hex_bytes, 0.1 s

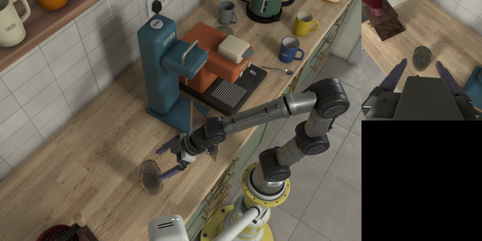R -76 934 460, -66 75 -5, -7 0 100, 80. Camera 1109, -1 83 56, 100 1 0

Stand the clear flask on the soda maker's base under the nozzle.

7CF7FF8C9800800800000
